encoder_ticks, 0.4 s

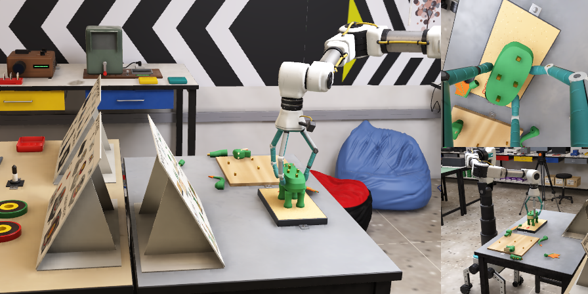R joints 86 49 -98 107 84 -80 63, 568 -226 93, 0 1 -100, 100 -8 0, 68, tips 0 -49 199, 31 17 198, -31 20 198. Torso joints 449. Base. Camera 1075 1446 709, -18 -94 -29, -98 17 3
3022,2603,934,3262,2998,1142,2767,68,0,-49,199,31,17,198,-31,20,198,449,0,0,2048

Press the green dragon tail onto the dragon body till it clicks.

3022,2603,934,3262,2998,1142,2767,87,0,-51,199,42,24,199,-43,25,199,449,0,0,2048
